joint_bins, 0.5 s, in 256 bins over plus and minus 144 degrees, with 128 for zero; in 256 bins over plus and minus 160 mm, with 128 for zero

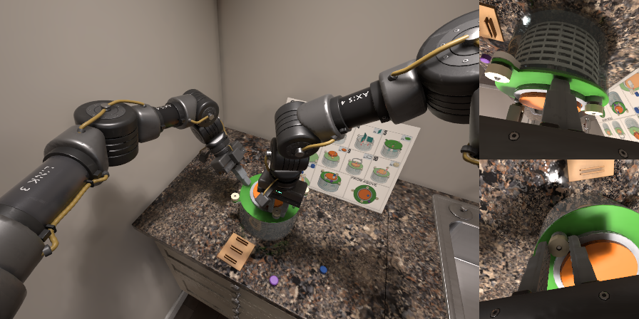R joints 109 -1 -129 97 -49 14 -154, 500 -45 141, 0 0 -100, 33 94 0, 24. L joints 84 11 -102 49 -62 42 23, 606 53 124, -25 -60 -76, 92 -39 0, 0. Torso joints 884. Base. Camera 131 11 674, 72 9 -69, 13 -99 0

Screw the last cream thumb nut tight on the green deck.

125 130 134 127 121 126 163 0 128 128 128 128 128 128 128 1 128 128 128 128
